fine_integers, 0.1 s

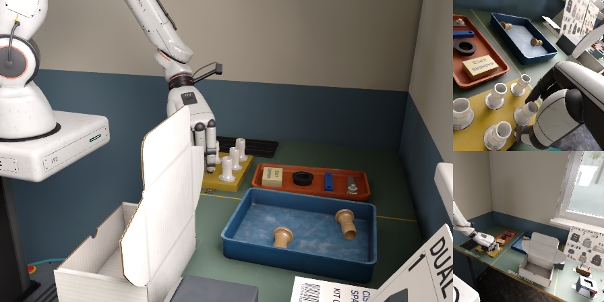R 482 153 45, 11 5 -99, 57 -82 3, 31, tips 21 28 177, 21 98 178, 9 64 89, -14 60 80, -32 59 72. Base. Camera 866 -813 478, -30 88 -36, 95 33 0
48227,15304,4521,-29815,-9386,-1938,3148,2089,2809,17714,2149,9804,17832,948,6371,8880,-1383,6013,7959,-3203,5938,7217,0,0,0

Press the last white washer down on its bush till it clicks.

48232,15293,4511,-29821,-9381,-1933,2577,2092,3358,17699,2149,9903,17832,898,6156,10024,-1340,5743,8834,-3093,5679,7835,-3,-2,0
